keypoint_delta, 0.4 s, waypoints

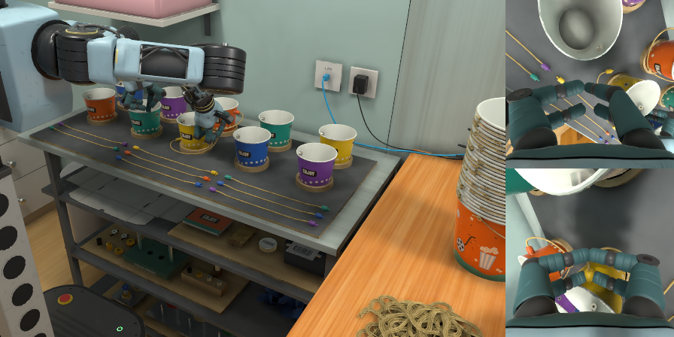R -105 636 1327, 17 86 48, -51 49 -71, 0, tips 19 -5 107, 19 5 107, -19 11 108, -19 -11 109. L -309 576 1370, 18 97 19, 92 -23 33, 0, tips 2 -1 131, 19 -14 106, -19 -13 107, -19 13 107. Base. Camera 707, 0 50 87, 100 -1 0

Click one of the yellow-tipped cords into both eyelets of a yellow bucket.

R500500500t500507495i500490492m500487490r500514488 L512520498507500490521499471t499499501i500501499m500500498r500499498 B500500500
